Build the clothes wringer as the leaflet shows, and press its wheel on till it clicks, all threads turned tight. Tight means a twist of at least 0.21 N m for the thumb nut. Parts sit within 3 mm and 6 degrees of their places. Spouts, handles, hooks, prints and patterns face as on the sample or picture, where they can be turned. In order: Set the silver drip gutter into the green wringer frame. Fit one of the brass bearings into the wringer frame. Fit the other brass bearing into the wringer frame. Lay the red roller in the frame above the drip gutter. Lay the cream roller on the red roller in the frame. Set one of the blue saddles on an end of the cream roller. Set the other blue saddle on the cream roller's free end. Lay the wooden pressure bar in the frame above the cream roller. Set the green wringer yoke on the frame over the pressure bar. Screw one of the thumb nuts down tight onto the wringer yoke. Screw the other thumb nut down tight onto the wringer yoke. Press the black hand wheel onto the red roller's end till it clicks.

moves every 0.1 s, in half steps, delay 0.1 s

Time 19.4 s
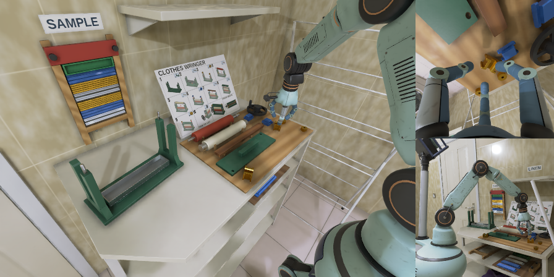C537 R586610441505599513533486593046t500468647i527515647m473516647e589496363

R498524501
R498538501500498500500
R500546500
R500542500
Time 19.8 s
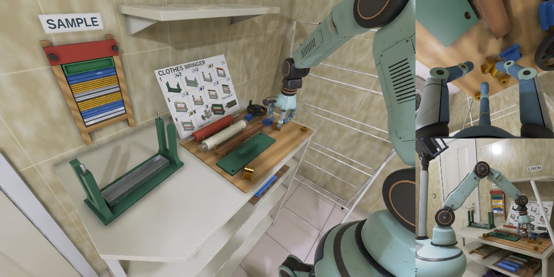C537 R585616441505599513531486594046t500468647i527515647m473516647e589498365

R499536498
R500522500
R502510499
hold
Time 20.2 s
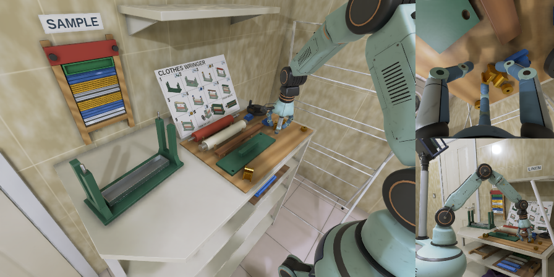C537 R585623441505599513531486594046t500468647i527515647m473516647e588501369

hold
hold
Rt500477500i492496502m508496502
Ri486492496m514492496
Rt500481500i485491495m515491495
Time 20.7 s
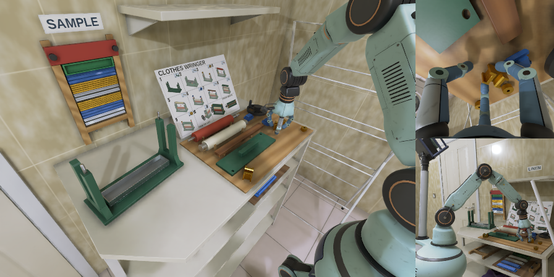C537 R586623441505599513531486594048t500463647i526515647m474515647e588501369

Ri483490492m517490492
Ri482493492m518493492
Ri482496492m518496492
Ri482499492m518499492
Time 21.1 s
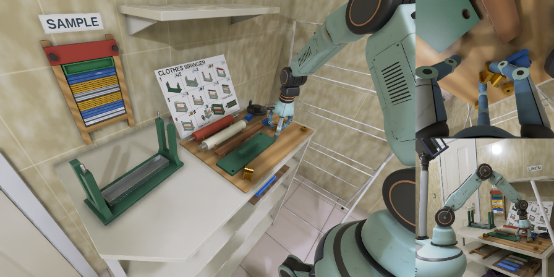C537 R586623441505599513531486594049t500444647i520506646m479506646e588501369

hold
hold
R500484500
R497466500
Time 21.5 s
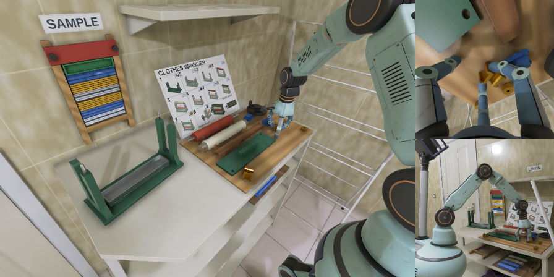C537 R586623441505599513531486594049t500444647i520506645m480506645e588501369

R486454496
R472450487500498500500
R451450478500494500500
R432454470500488500500
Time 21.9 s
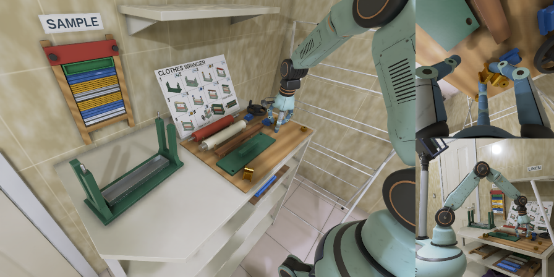C537 R583614440505599513531486594049t500444647i520506645m480507645e588497364

R419460463500482500500
R411462456498476501500
R409466450497470500500
R407468449497468500500
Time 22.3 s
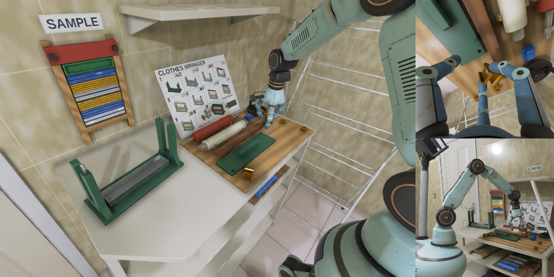C537 R565605432503599514518486597049t500444647i520506645m480507645e583492355

R406470450498466501500
R407472449498466501500
R408472446498464501500
R408472446498464501500
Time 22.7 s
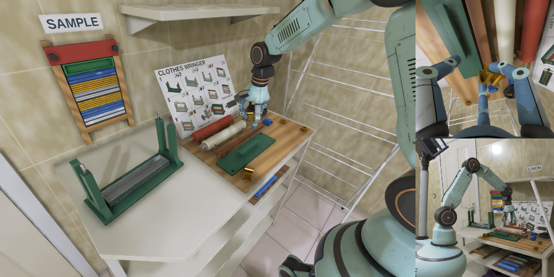C537 R545598421500599513493487599049t500444647i520506645m480507645e578488347

R406472447498464501500
R407472449498466501500
R407472451500466503500
R407468451500466503500
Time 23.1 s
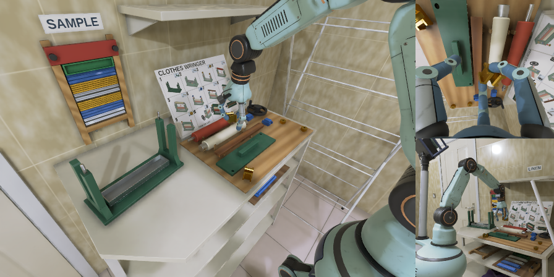C537 R524592409497599512467488594049t500444647i520506645m480507645e573487342

R407468454500468503500
R405468455500470500500
R404466457500470500500
R405466458501470502500
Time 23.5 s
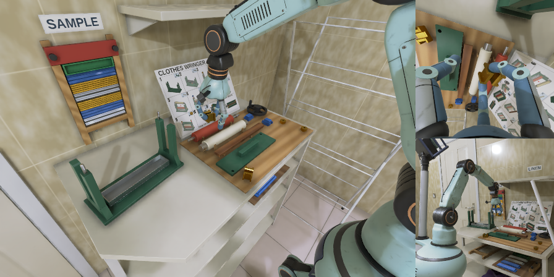C537 R503586399493599511446487583049t500444647i520506645m480507645e567489339

R406466460500472503500
R406466463500474503500
R419472470501478502500
R433480474501482502500
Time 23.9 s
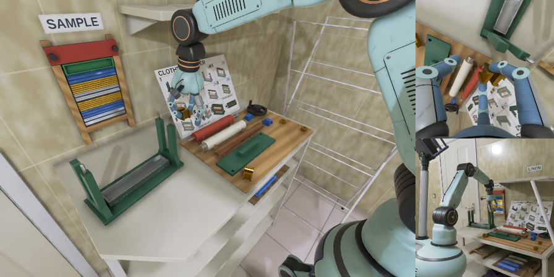C537 R482578391491599509429487569049t500444647i520506645m480507645e558493338

R452492482501488502500
R470500491501494502500
R485502497
R496500498500498503500
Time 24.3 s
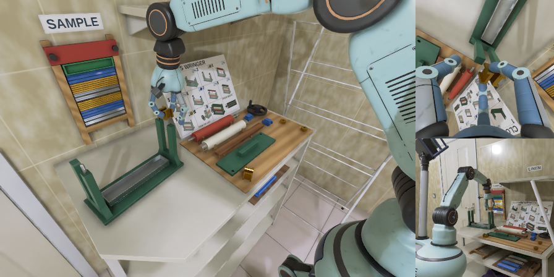C537 R471576387490599509423486562049t500444647i520506645m480507645e552497338

hold
hold
hold
hold
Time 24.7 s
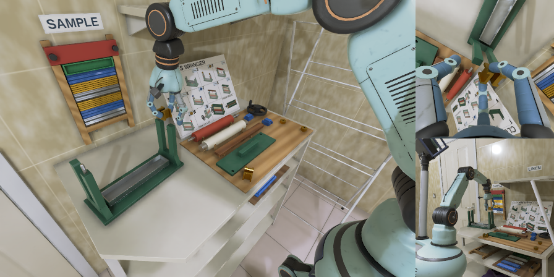C537 R470576387488599509423485562049t500444647i520506645m480507645e552497338

R500502500
R500504500
R502508499
R502508499502502499500
R502508499
